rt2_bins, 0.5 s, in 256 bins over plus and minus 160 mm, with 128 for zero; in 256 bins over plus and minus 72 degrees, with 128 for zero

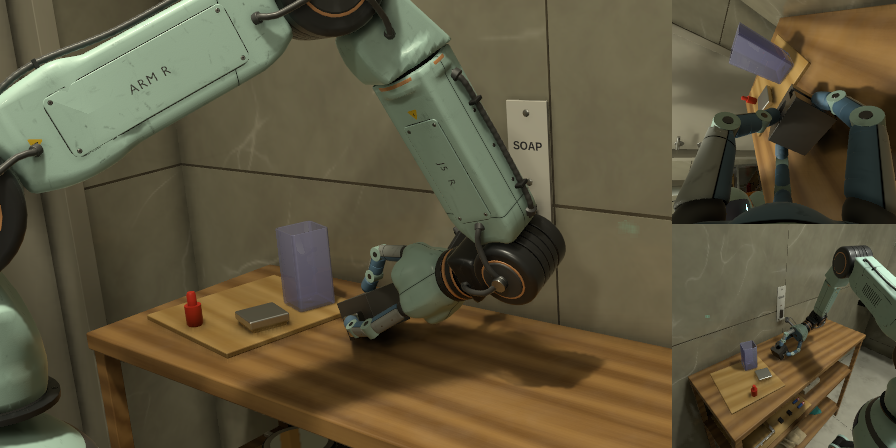R 457 -5 57, 8 93 -36, -3 -36 -93, 52, tips 0 -13 143, 40 20 146, -40 20 146. Base. Camera -345 -784 448, 67 70 -25, 70 -71 -10

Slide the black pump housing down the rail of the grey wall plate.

0 128 126 126 128 128 128 185 128 122 131 152 135 136 104 136 136 128 128 128
